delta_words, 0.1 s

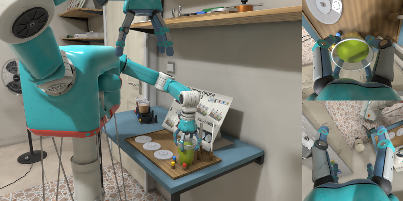R -19 22 531, 0 100 0, 62 0 78, 126, tips 0 -73 123, 72 0 123, 0 72 123, -72 0 123. L 159 451 934, -1 100 0, 51 0 86, 75, tips 0 46 123, 44 0 123, 0 -42 123, -43 0 123. Base. Camera 549, 0 25 97, 100 0 0

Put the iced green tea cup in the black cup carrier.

R right 0r500500500 L up 1 close 18t500490499i479500496m500520496r521500496 B500500500
